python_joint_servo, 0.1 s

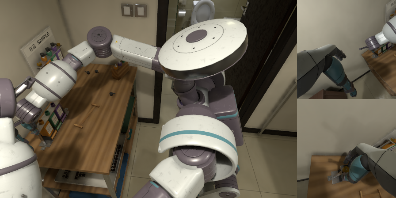R joints 127 9 -115 80 69 -79 107, 854 63 971, -1 -2 -100, 85 -52 0, 34, tips 21 31 153, 33 85 155, 9 85 154. L joints 100 57 -30 121 73 -113 46, 608 308 1306, 0 0 -100, -100 0 0, 119, tips 21 14 152, 30 -130 154, 6 -130 154. Torso joints 453. Base. Camera 157 497 1761, 14 -70 -70, -98 -20 1
right.servo_j([2.223, 0.164, -2.005, 1.396, 1.196, -1.373, 1.864])
right.gripper.move(0.034)
right.move_thumb(0.021, 0.031, 0.153)
right.move_index(0.033, 0.085, 0.155)
right.move_middle(0.009, 0.085, 0.154)
left.servo_j([1.750, 0.988, -0.518, 2.112, 1.268, -1.976, 0.810])
left.gripper.move(0.119)
left.move_thumb(0.021, 0.014, 0.152)
left.move_index(0.030, -0.130, 0.154)
left.move_middle(0.006, -0.130, 0.154)
torso.move(0.453)
base.move(0.000, 0.000, 0.000)

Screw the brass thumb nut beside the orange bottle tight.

right.servo_j([2.232, 0.222, -2.007, 1.459, 1.152, -1.232, 1.694])
left.servo_j([1.751, 0.987, -0.517, 2.111, 1.268, -1.976, 0.809])
